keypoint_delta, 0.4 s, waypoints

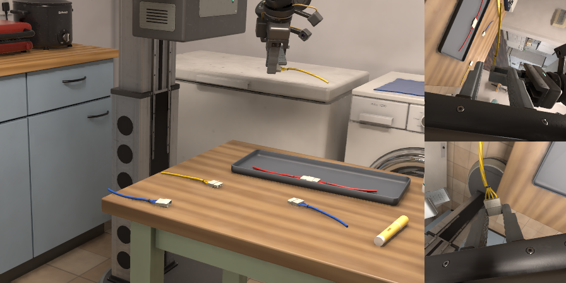R 149 229 1456, -2 94 34, 3 34 -94, 23. L 184 210 1532, 7 38 -92, 3 -93 -37, 36. Camera 442, 1 28 96, 100 -4 0

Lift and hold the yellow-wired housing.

R513478559498503486499489529 L499500500502500500502500500
